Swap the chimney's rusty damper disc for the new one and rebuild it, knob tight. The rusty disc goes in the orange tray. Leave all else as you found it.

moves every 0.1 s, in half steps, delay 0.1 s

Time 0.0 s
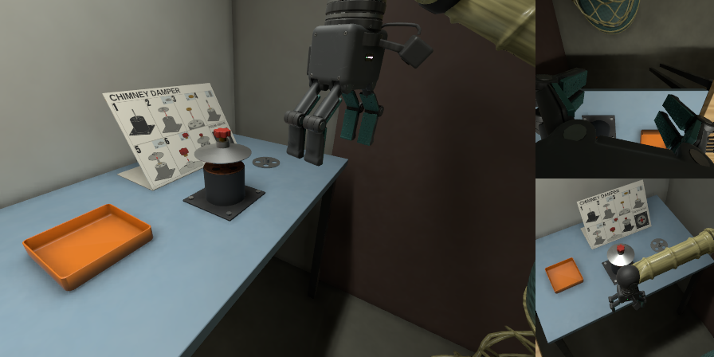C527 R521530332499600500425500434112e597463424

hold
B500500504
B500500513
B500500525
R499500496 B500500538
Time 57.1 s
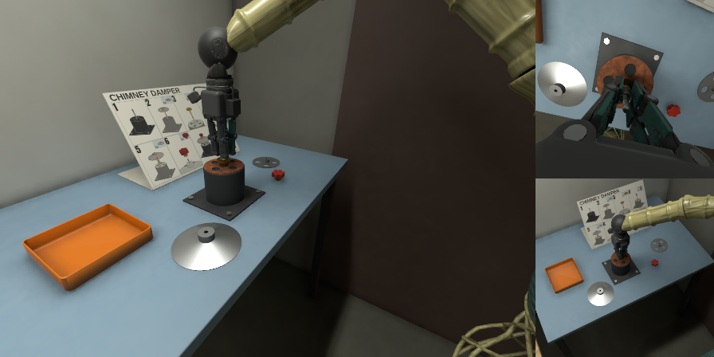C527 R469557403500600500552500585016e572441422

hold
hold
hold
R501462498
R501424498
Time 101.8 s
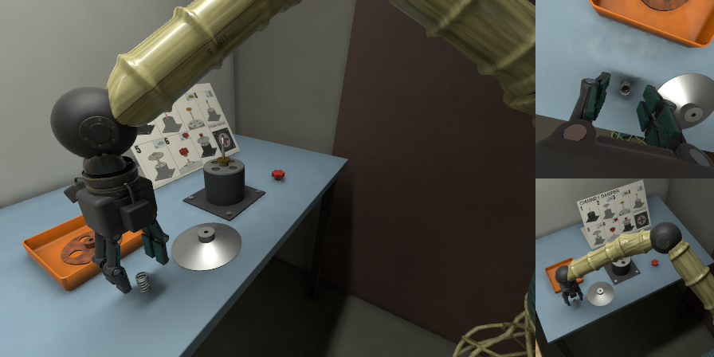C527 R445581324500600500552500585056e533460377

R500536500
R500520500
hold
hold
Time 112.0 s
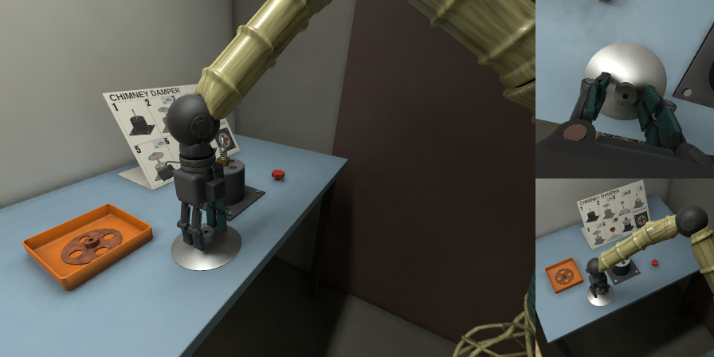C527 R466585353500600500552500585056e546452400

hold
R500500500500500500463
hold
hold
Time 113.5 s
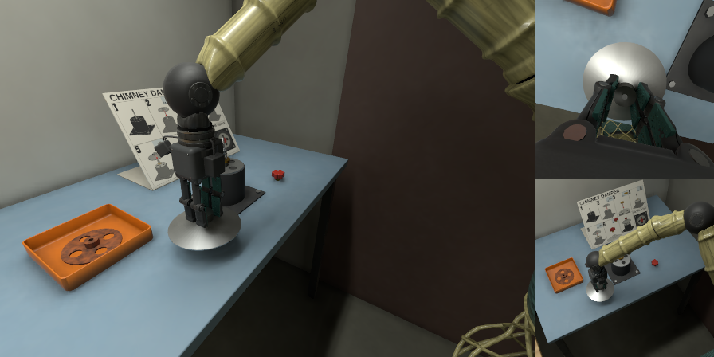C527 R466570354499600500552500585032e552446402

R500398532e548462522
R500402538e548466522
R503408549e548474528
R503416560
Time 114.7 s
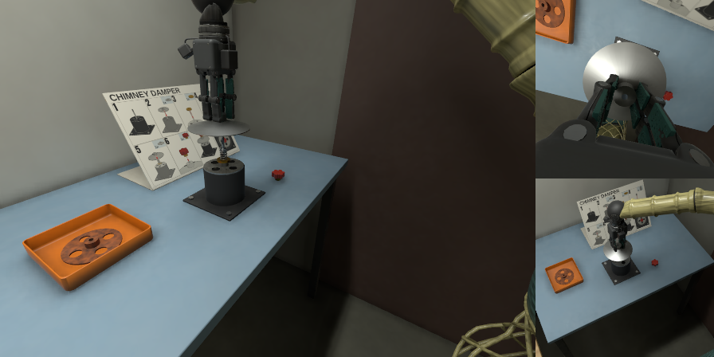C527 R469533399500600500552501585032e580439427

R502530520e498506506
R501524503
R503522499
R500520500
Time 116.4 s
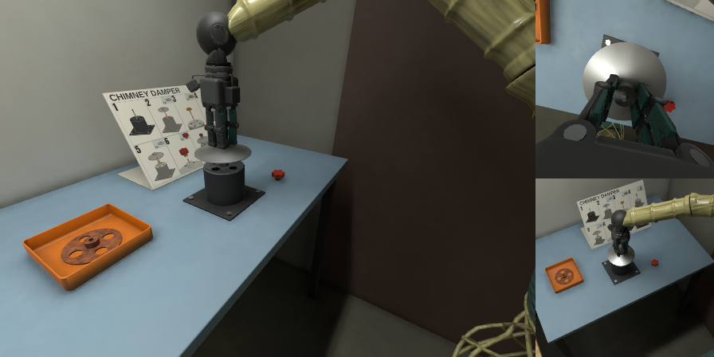C527 R469551403500600500552500585032e576445430

hold
R501500498500500500524
hold
hold
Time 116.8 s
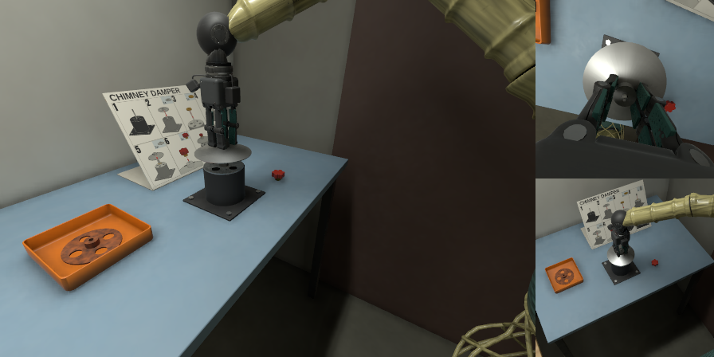C527 R469551403500600500552500585040e576445430

R500498500
hold
hold
hold
R501466498
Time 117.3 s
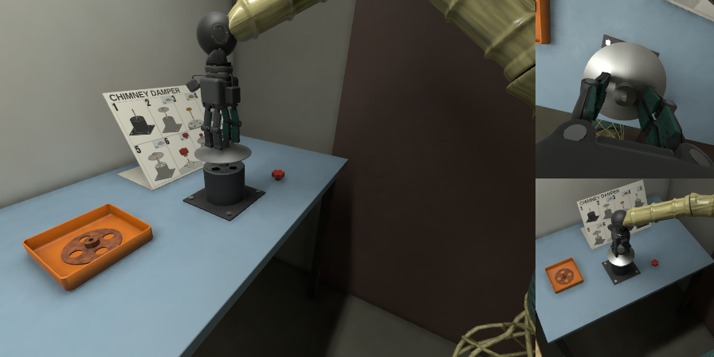C527 R469551403500600500552500585056e576445430

R504436501500502500500
R519428513500512500500
R537442527500522500500
R558464547500526500500
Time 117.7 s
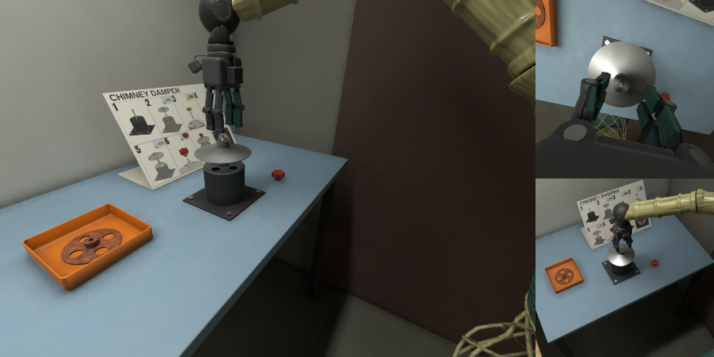C527 R472539405499600500557500582056e581442431

R572484562500528500500e577478529
R578510564501528498500e572488530
R577536561501528498500e563498531
R570558557501528498500
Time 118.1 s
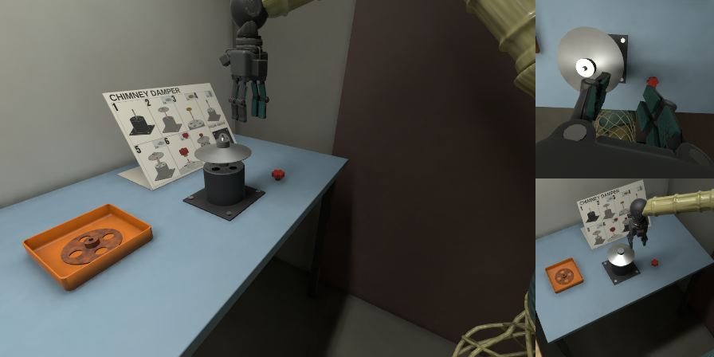C527 R488538418499600500573501568056e596437437

R563570550501528498500
R555580543501528498500
R549586537500528500500
R542590533500528500500
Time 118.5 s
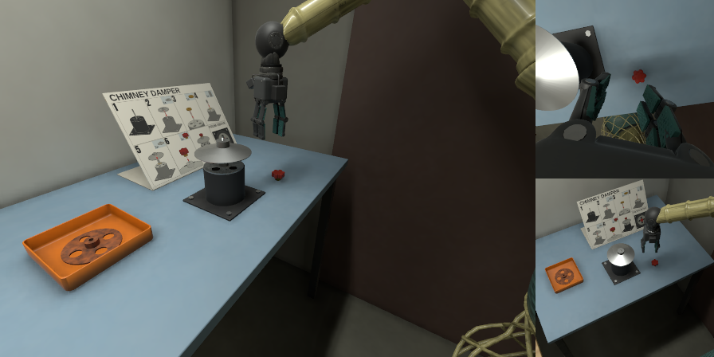C527 R501554428500600500586501551056e605439443

R537588529500528500500
R525576519502524501500
R516558509502518501500
R508532503
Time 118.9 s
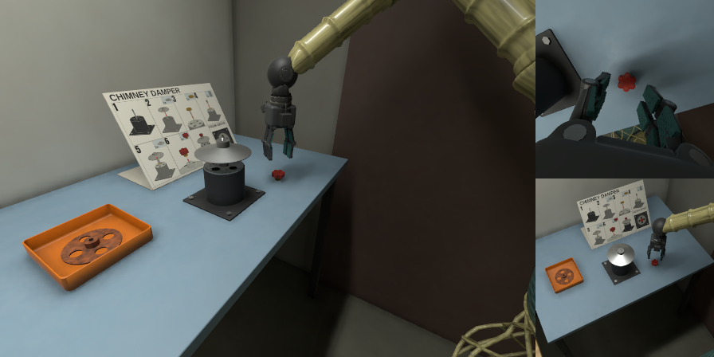C527 R507572434499600500594501533056e605443446

hold
R500500500500500500500
R501498498
R501500498500502500500
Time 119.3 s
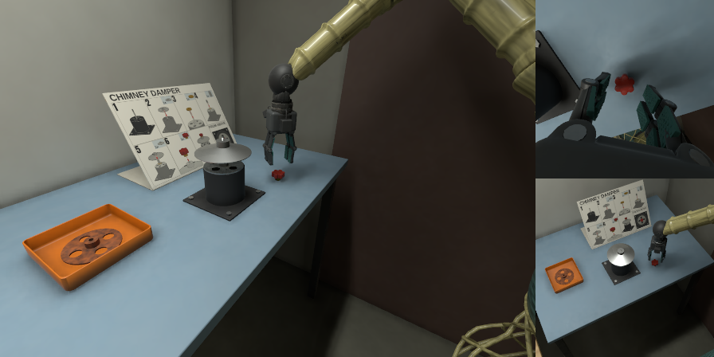C527 R508575434499600500595501531056e603444446

R501506498500516500500
R500514500500530500500
R498520499500534500500
R499526497500532500500
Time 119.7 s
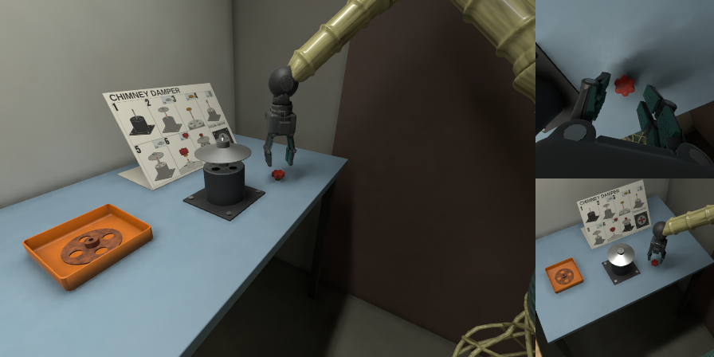C527 R508577434499600500599501517056e601443444

R501536498500520500500
R500544500
R500542500
R500532500
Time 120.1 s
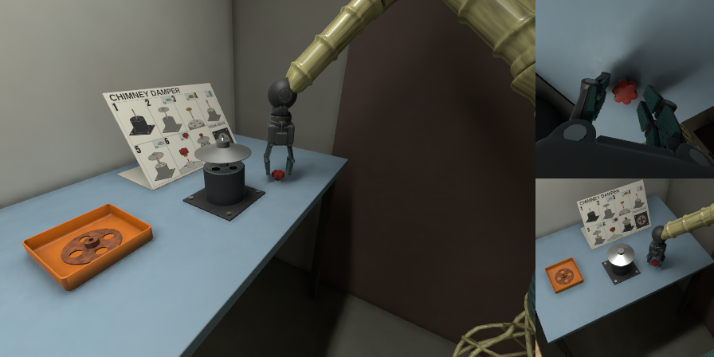C527 R508585434500600500600500505056e595444443

R501516498
hold
R501498498
hold
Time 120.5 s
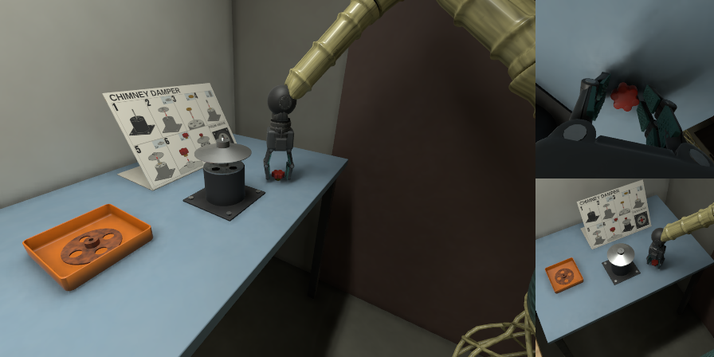C527 R508589434499600500600501505056e593446443

R501500498500500500472
hold
hold
hold
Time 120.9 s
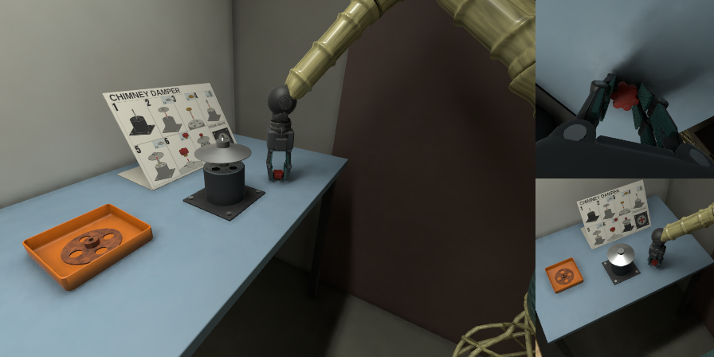C527 R508589434499600500600501505038e593446443

hold
hold
R500486500
R500474500500498500500e509484492
R501462498500484500500e520486498
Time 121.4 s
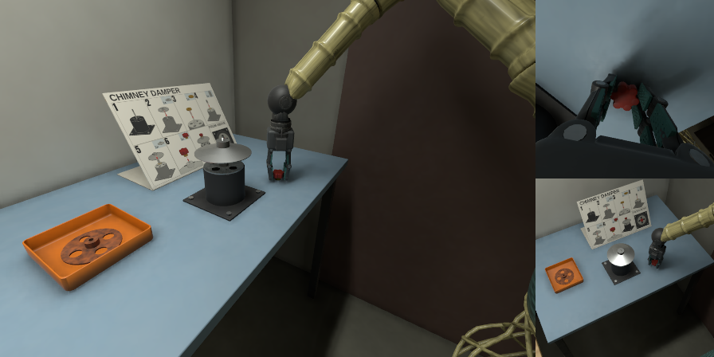C527 R508588434499600500600501505037e593446443

R499456497503470499500e530494510
R499454497501464498500e534500518
R497454497500462500500
R495456496500462500500
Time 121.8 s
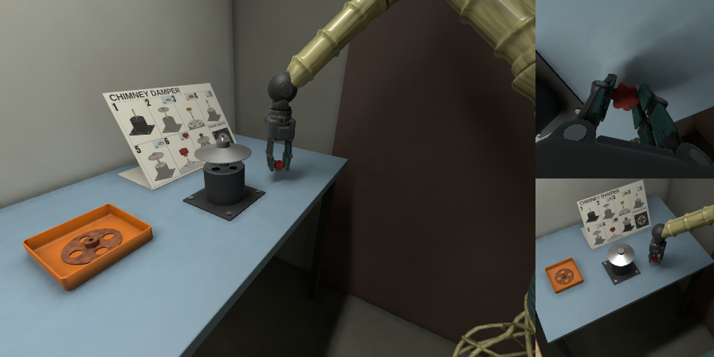C527 R508579434500600500597500523037e599444444

R494456494500462500500
R494456494500462500500
R492456493500464500500
R490456491501464498500
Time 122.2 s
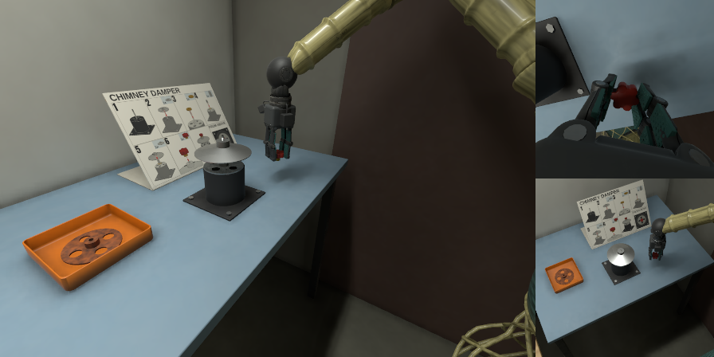C527 R506569433499600500586501550037e606445448

R487456487501462498500
R485458487500462500500
R487458489500462500500
R485460487500462500500
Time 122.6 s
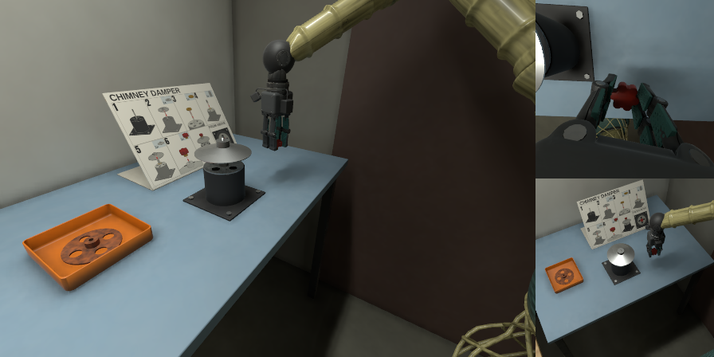C527 R504560431500600501569500573037e608445449

R482460484500464500500
R480462483500464500500
R478462482498462499500
R477466480498462499500
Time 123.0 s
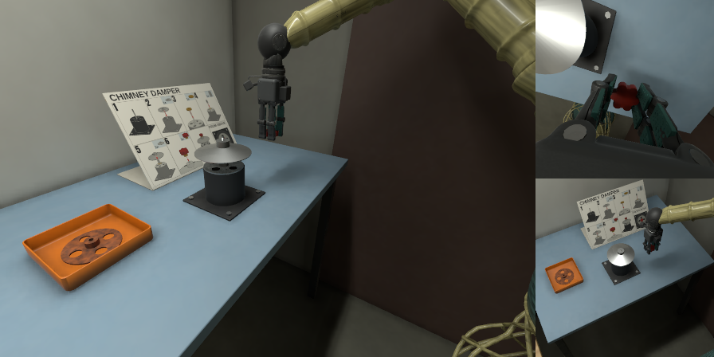C527 R500551428499600501546500589037e609446450

R475470479500462500500
R473470479500462500500
R472470476500464500500
R471474474500464500500
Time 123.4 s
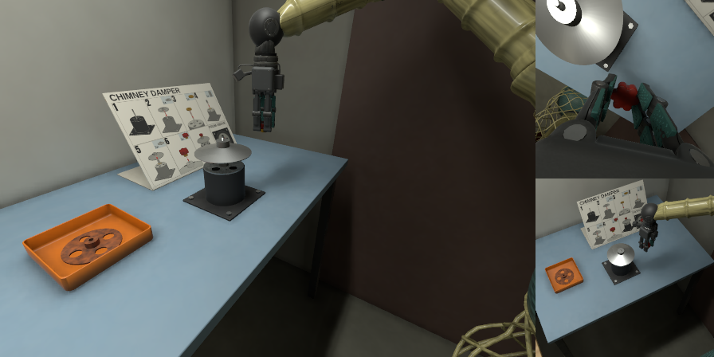C527 R495544424500600500518500598037e606448450

R469478473500462500500
R469480473500462500500
R469482473499462502500
R467486472499462502500
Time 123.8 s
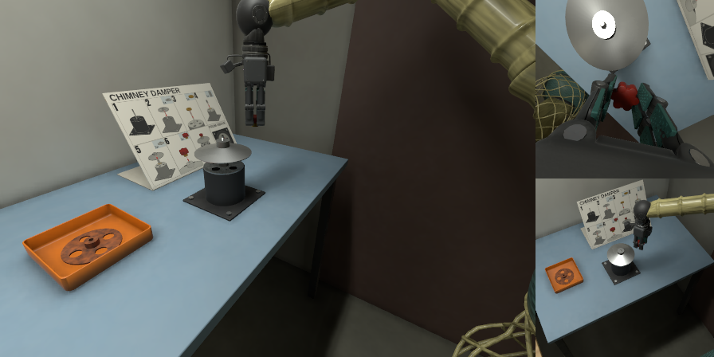C527 R488539418500600500489500599037e600448448

R465490472500464500500
R466496470500464500500
R466500470500462500500
R469504473500462500500
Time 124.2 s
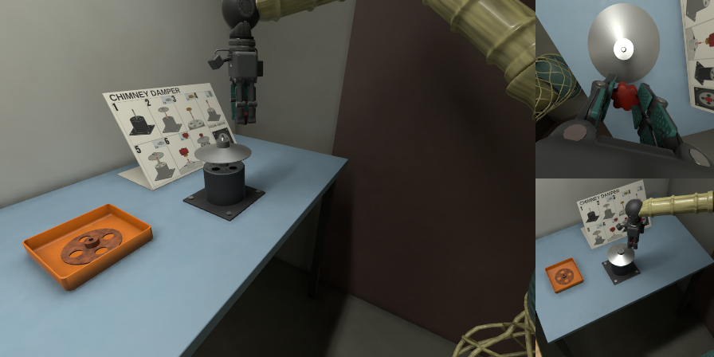C527 R481537413500600500462500593037e592450446

R473506479499462502500
R482510484499462502500e480510496
R490510491500466500500
R497506495500480500500
